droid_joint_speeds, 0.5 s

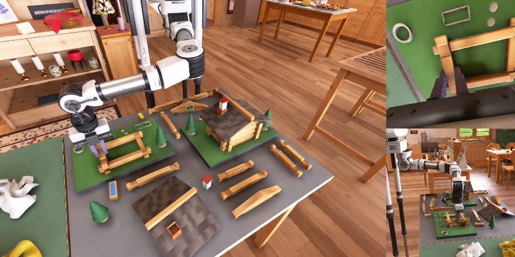R joints 5 86 95 85 93 85 81, 633 -421 861, 0 0 -100, -16 99 0, 17. Torso joints 666. Base. Camera 1160 -268 1372, -69 26 -67, 35 94 0

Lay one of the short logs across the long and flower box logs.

[0.00, -0.03, 0.03, -0.02, 0.03, -0.03, 0.01, 0.73, 0.000, 0.000, 0.000, 0.000]
